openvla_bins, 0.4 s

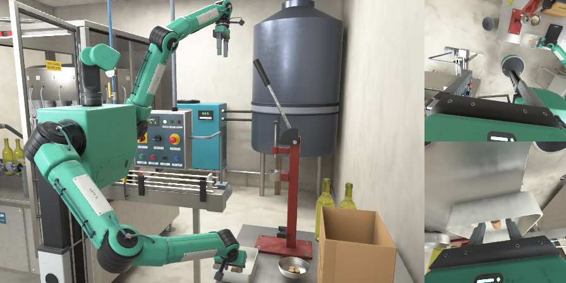R 82 481 1229, 17 68 72, -96 -5 28, 46. L 50 -426 1565, 0 99 17, -28 16 -95, 110. Camera 714, 0 -99 -17

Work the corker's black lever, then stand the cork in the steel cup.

129 133 131 128 128 128 100 128 128 128 128 128 128 255
